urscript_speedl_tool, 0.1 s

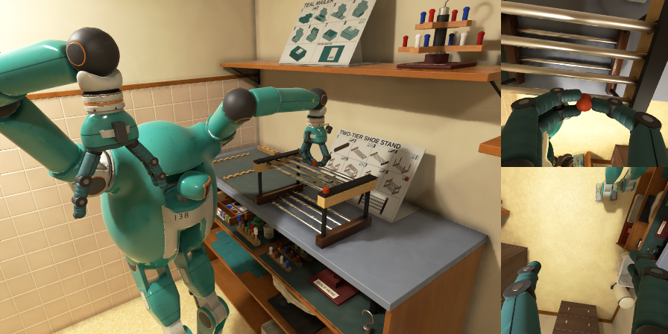R -236 234 506, 0 100 0, 68 0 73, 126, tips 0 -75 146, 12 74 147, -12 74 147. L 211 403 1046, 2 100 1, 58 0 -81, 10, tips 0 16 129, 12 -12 131, -12 -11 130. Base. Camera 1485, -1 36 93, 100 4 0

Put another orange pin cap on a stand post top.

speedl(in_tool([0.000, 0.000, 0.000, 0.00, 0.00, 0.00]), a=5) # right
rq_move(0) # right
set_thumb([0.000, 0.000, 0.000]) # right
set_index([0.000, 0.000, 0.000]) # right
set_middle([0.000, 0.000, 0.000]) # right
speedl(in_tool([0.000, 0.000, 0.000, 0.00, 0.00, 0.00]), a=5) # left
rq_move(255) # left
set_thumb([0.000, 0.000, 0.000]) # left
set_index([0.000, 0.000, 0.000]) # left
set_middle([0.000, 0.000, 0.000]) # left
set_base([0.027, -0.040, -0.20])
